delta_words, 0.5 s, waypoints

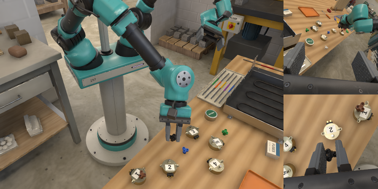R 100 528 422, -7 84 -54, -100 -3 8, 21. L 307 401 848, -18 20 -96, -92 -39 9, 94. Camera 1444, 0 64 77, 100 0 0

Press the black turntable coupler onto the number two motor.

R right 3 down 38 near 22 tipnear 2 cw 48 close 21 L right 0
